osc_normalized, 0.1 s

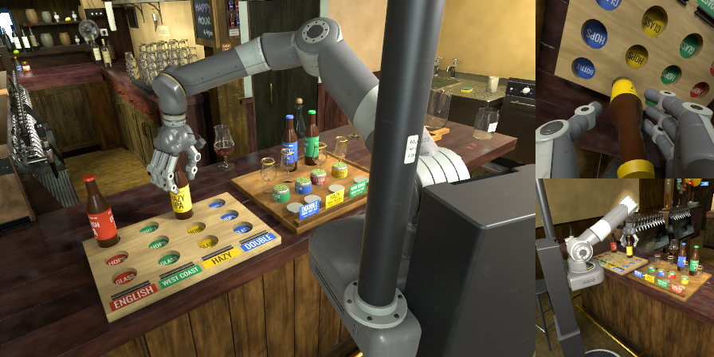R 596 401 151, 2 10 -100, -64 76 6, 73, tips 0 -50 176, 30 40 178, 0 46 178, -30 41 178. Base. Camera -376 403 622, 85 -25 -46, -29 -95 -4

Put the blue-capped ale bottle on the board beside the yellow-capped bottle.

[0.003, 0.000, 0.123, 0.000, 0.000, 0.000, 0.11, 0.000, 0.006, 0.000, 0.000, -0.018, 0.006, 0.000, 0.000, 0.000, 0.000, -0.013, 0.006, 0.000, 0.000, 0.000]
